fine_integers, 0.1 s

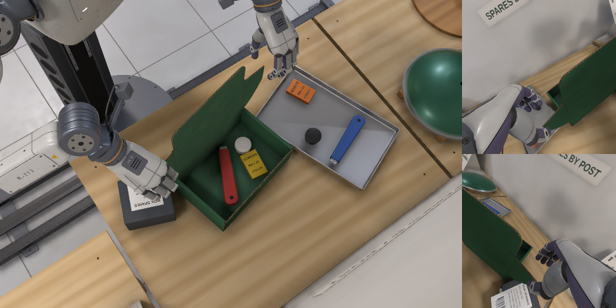R 428 -217 248, -1 17 -98, 100 8 0, 44, tips 15 18 124, 21 77 125, 4 76 125, -12 77 122, -28 79 109. L 466 127 247, -5 -17 -98, -96 27 0, 47, tips 15 -16 124, 21 -78 126, 4 -78 126, -12 -78 122, -27 -80 110. Base. Camera 701 -423 1238, -16 31 -94, 82 57 5
42833,-21680,24769,-20441,-22064,-1775,4357,1520,1779,12420,2097,7664,12522,407,7608,12524,-1244,7734,12181,-2761,7853,10930,46627,12747,24741,18027,-23893,1572,4704,1505,-1593,12441,2124,-7772,12557,391,-7823,12550,-1245,-7842,12152,-2728,-8035,10953,0,0,0

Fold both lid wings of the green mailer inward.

42376,-21680,23921,-20465,-22094,-1848,3442,1520,2279,12420,2097,7164,12522,407,7108,12524,-1244,7234,12181,-2761,7353,10930,46169,12747,23843,18043,-23946,1623,3786,1505,-2094,12441,2124,-7272,12557,391,-7323,12550,-1245,-7342,12152,-2728,-7735,10953,1,-5,-1
